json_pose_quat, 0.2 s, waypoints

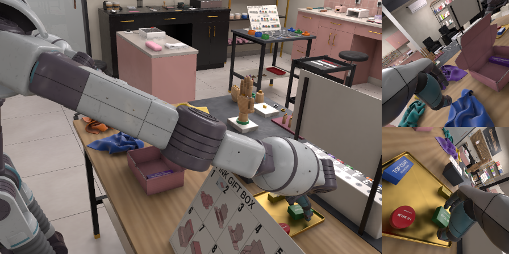R 817 -418 31, 33 -4 -94, 14 99 0, 64, tips 21 16 153, 30 101 155, 5 101 155. L 429 278 183, 19 -6 -98, -93 30 -20, 31, tips 21 -32 153, 30 -83 154, 6 -83 154. Base. Camera 36 -1096 794, 42 80 -44, 89 -45 3
{"right": {"position": [0.817, -0.418, 0.031], "rotation": [0.170, 0.071, 0.983, -0.010], "gripper": 0.064, "thumb": [0.021, 0.016, 0.153], "index": [0.030, 0.101, 0.155], "middle": [0.005, 0.101, 0.155]}, "left": {"position": [0.429, 0.278, 0.183], "rotation": [0.061, -0.588, 0.802, -0.080], "gripper": 0.031, "thumb": [0.021, -0.032, 0.153], "index": [0.030, -0.083, 0.154], "middle": [0.006, -0.083, 0.154]}, "base": [0.000, 0.000, 0.000]}

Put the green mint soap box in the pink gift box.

{"right": {"gripper": 0.054, "thumb": [0.021, 0.022, 0.153], "index": [0.030, 0.097, 0.155], "middle": [0.005, 0.097, 0.155]}}
